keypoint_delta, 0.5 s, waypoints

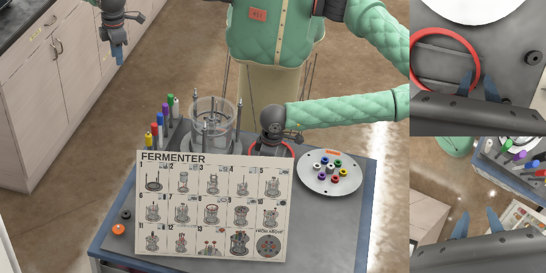R -256 1014 1453, 0 100 0, 41 0 -91, 39. L 231 1271 1221, 0 100 0, -29 0 -96, 28. Base. Camera 1304, 2 68 73, 100 -2 0

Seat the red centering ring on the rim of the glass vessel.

R500500500 L500502500506500528490500474 B500500500
